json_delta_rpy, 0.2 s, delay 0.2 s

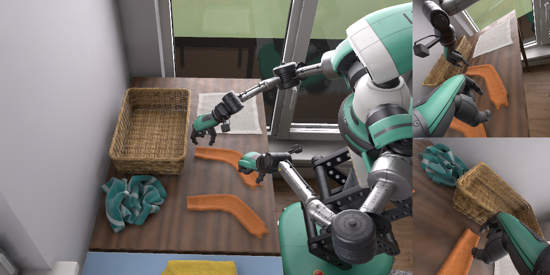R 598 -115 63, -1 0 -100, 100 -6 -1, 24, tips 15 19 125, 16 74 125, 6 43 74, -10 40 66, -21 39 59. L 420 51 79, 2 -1 -100, -57 82 -2, 24, tips 15 -19 125, 16 -74 125, 6 -43 75, -10 -40 66, -21 -39 59. Base. Camera 558 892 1141, 2 -69 -72, -100 -3 0

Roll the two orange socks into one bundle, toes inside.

{"right": {"position": {"x": 0.9, "y": 1.2, "z": -2.0}}, "left": {"position": {"x": -0.9, "y": -4.9, "z": -4.6}, "rotation": {"roll": 0.3, "pitch": -0.2, "yaw": -1.7}}}
